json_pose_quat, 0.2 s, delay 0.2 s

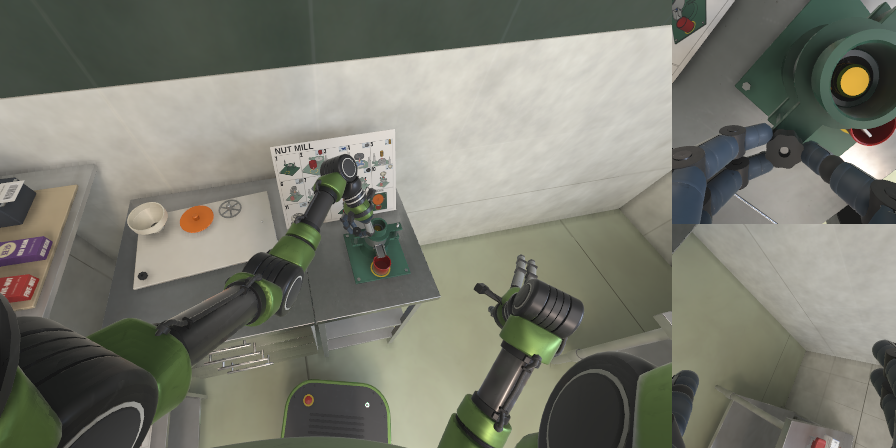R 388 -391 247, 69 -38 -62, 55 -30 78, 126, tips 0 -75 146, 12 74 147, -12 74 147. L 593 -28 133, 0 -2 -100, -58 -81 1, 19, tips 0 20 144, 12 -17 146, -12 -14 145. Base. Camera 103 4 918, 54 4 -84, 7 -100 0
{"right": {"position": [0.388, -0.391, 0.247], "rotation": [0.374, 0.775, 0.459, 0.221], "gripper": 0.126, "thumb": [0.000, -0.075, 0.146], "index": [0.012, 0.074, 0.147], "middle": [-0.012, 0.074, 0.147]}, "left": {"position": [0.593, -0.028, 0.133], "rotation": [0.007, 0.952, -0.305, 0.002], "gripper": 0.019, "thumb": [0.000, 0.020, 0.144], "index": [0.012, -0.017, 0.146], "middle": [-0.012, -0.014, 0.145]}, "base": [0.000, 0.000, 0.000]}

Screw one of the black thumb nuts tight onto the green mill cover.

{"right": {"position": [0.388, -0.392, 0.246]}, "left": {"position": [0.592, -0.029, 0.133], "rotation": [0.014, 0.998, -0.059, 0.002], "gripper": 0.024, "thumb": [0.000, 0.023, 0.144], "index": [0.012, -0.019, 0.146], "middle": [-0.012, -0.016, 0.145]}}
